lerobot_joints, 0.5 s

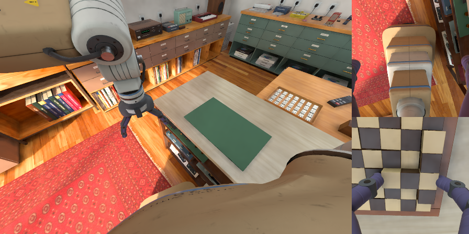R joints 87 128 -111 78 -68 8 28, -44 -700 46, -1 5 -100, 98 22 0, 64, tips 0 -41 146, 0 39 146. L joints 116 -11 -97 81 -81 26 -87, 347 -25 234, 0 0 -100, 0 -100 0, 126, tips 0 75 146, 0 -74 147. Torso joints 517. Base. Camera 98 -49 582, 58 -21 -79, -36 -93 -1
{"right_j1.pos": 87.0, "right_j2.pos": 127.9, "right_j3.pos": -110.7, "right_j4.pos": 77.8, "right_j5.pos": -68.4, "right_j6.pos": 8.4, "right_j7.pos": 28.2, "right_grip.pos": 51, "right_thumb_x.pos": 0.0, "right_thumb_y.pos": -41.3, "right_thumb_z.pos": 145.5, "right_index_x.pos": 0.0, "right_index_y.pos": 39.5, "right_index_z.pos": 146.1, "left_j1.pos": 115.9, "left_j2.pos": -11.4, "left_j3.pos": -96.7, "left_j4.pos": 81.2, "left_j5.pos": -81.3, "left_j6.pos": 25.5, "left_j7.pos": -86.6, "left_grip.pos": 100, "left_thumb_x.pos": 0.0, "left_thumb_y.pos": 74.6, "left_thumb_z.pos": 146.0, "left_index_x.pos": 0.0, "left_index_y.pos": -74.1, "left_index_z.pos": 146.5, "t1.pos": 517.2, "forward.pos": 0.0, "left.pos": 0.0, "turn_left.pos": 0.0}

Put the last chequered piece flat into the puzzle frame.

{"right_j1.pos": 87.1, "right_j2.pos": 127.5, "right_j3.pos": -111.0, "right_j4.pos": 77.2, "right_j5.pos": -68.5, "right_j6.pos": 8.9, "right_j7.pos": 27.9, "right_grip.pos": 60, "right_thumb_x.pos": 0.0, "right_thumb_y.pos": -47.4, "right_thumb_z.pos": 145.5, "right_index_x.pos": 0.0, "right_index_y.pos": 46.4, "right_index_z.pos": 146.3, "left_j1.pos": 115.9, "left_j2.pos": -11.5, "left_j3.pos": -96.7, "left_j4.pos": 81.2, "left_j5.pos": -81.3, "left_j6.pos": 25.6, "left_j7.pos": -86.6, "left_grip.pos": 100, "left_thumb_x.pos": 0.0, "left_thumb_y.pos": 74.6, "left_thumb_z.pos": 146.0, "left_index_x.pos": 0.0, "left_index_y.pos": -74.1, "left_index_z.pos": 146.5, "t1.pos": 517.2, "forward.pos": 0.0, "left.pos": -0.1, "turn_left.pos": 0.0}
